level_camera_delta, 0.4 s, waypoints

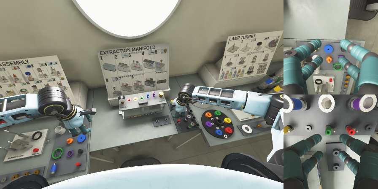R 219 642 306, 0 100 0, 18 0 -98, 31, tips 19 -24 131, 19 23 131, -19 23 131, -19 -23 131. L -265 497 169, 0 100 0, 21 0 -98, 32, tips 19 24 131, 19 -24 131, -19 -24 131, -19 23 131. Base. Head -5 55. Camera 717, 0 82 57, 100 0 0

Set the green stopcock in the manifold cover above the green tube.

R500536501500500500501t500500500i500500500m500500500r500500500 L500500500500500500499t500500500i500500500m500500500r500500500 B500500500 E499500
